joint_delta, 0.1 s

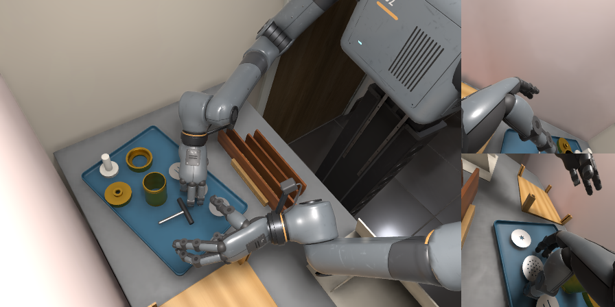R joints 11 23 -32 100 41 -63 -26, 510 -71 28, -1 0 -100, 50 87 -1, 69, tips 17 4 124, 27 89 125, 6 90 124, -13 40 67. L joints 90 55 -139 106 -39 -56 -127, 586 86 198, 47 -80 -37, -86 -51 1, 96, tips 17 13 122, 29 -106 123, 6 -107 125, -13 -40 67. Torso joints 747. Base. Camera 723 312 832, -35 -45 -82, -87 47 12

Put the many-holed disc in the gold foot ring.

R500498498491500507496501t500500500i500500500m500500500r500500499 Lt500500500r500500500 B500500500
